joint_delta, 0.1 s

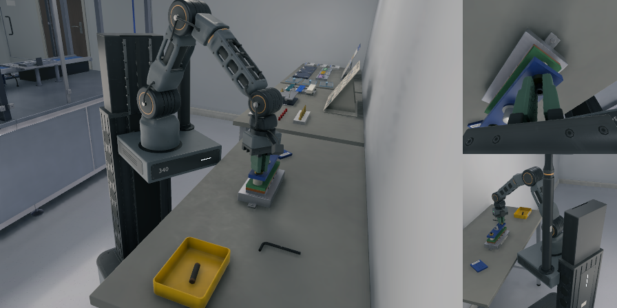R joints -14 22 108 0 50 23, 482 105 115, 1 0 -100, -15 -99 0, 12. Torso joints 500. Base. Camera 1076 -477 520, -71 57 -41, 60 79 6

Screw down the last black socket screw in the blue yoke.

R498502498498502598515 B500500500
